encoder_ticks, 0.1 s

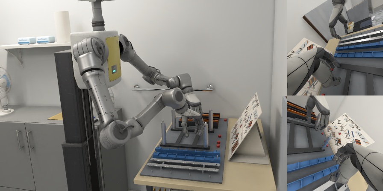R joints 18 27 -48 120 17 -75 27, 512 -62 158, 0 0 -100, 81 59 0, 40, tips 14 22 134, 25 79 135, 6 79 136, -11 79 131. L joints 21 50 -47 124 43 -58 7, 506 163 161, 0 1 -100, -57 82 0, 37, tips 14 -24 134, 25 -77 136, 7 -78 135, -11 -78 132. Torso joints 906. Base. Camera 578 -1435 687, -21 95 -23, 98 20 -6
2258,2359,1502,3415,2241,1198,2352,40,14,22,134,25,79,135,6,79,136,-11,79,131,2286,2612,1511,3454,2542,1389,2133,37,14,-24,134,25,-77,136,7,-78,135,-11,-78,132,906,0,0,2048

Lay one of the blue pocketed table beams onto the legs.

2240,2414,1546,3415,2281,1237,2331,41,14,22,134,26,80,136,6,79,135,-11,79,131,2350,2562,1418,3397,2621,1424,1973,37,14,-24,134,25,-77,136,7,-77,135,-12,-77,132,906,0,0,2048
